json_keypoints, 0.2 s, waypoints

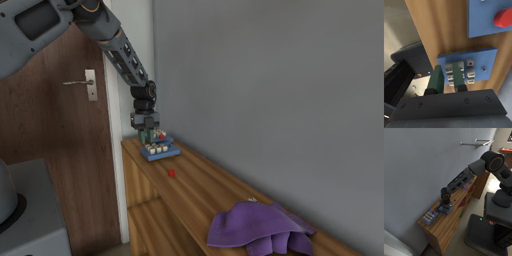R 499 263 65, 0 0 -100, 99 -14 0, 21. Base. Camera 164 -386 318, 63 72 -28, 75 -66 2
{"arm": {"points": [498.1, 262.9, 185.1, 478.1, 265.7, 65.0, 518.9, 260.2, 65.2]}, "base": [0.0, 0.0, 0.000]}

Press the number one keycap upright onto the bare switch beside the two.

{"arm": {"points": [487.9, 264.9, 183.4, 468.0, 267.8, 63.3, 508.8, 262.2, 63.5]}}
